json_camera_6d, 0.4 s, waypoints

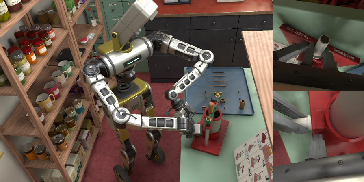R 321 224 1391, 50 32 80, 86 -6 -51, 0. L 307 189 1430, 57 81 11, 45 -43 78, 21. Base. Camera 2031, -11 -75 -65
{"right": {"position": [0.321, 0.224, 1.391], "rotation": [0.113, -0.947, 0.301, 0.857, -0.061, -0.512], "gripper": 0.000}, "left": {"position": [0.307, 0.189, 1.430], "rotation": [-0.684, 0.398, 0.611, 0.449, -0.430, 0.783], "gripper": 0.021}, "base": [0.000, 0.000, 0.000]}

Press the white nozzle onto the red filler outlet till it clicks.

{"right": {"position": [0.320, 0.233, 1.398], "rotation": [0.124, -0.941, 0.314, 0.869, -0.049, -0.492], "gripper": 0.000}, "left": {"position": [0.307, 0.189, 1.430], "rotation": [-0.683, 0.399, 0.612, 0.449, -0.431, 0.783], "gripper": 0.045}, "base": [0.000, 0.000, 0.000]}
